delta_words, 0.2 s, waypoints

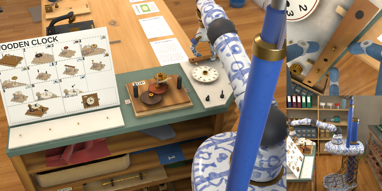R 250 858 1242, 12 99 -12, -27 15 95, 56, tips 0 -38 140, 31 18 136, -30 17 135. Base. Camera 1788, -3 65 76, 100 5 0

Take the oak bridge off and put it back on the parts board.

R left 4 up 17 near 3 ccw 2 close 3t500502497i500499500m500500500
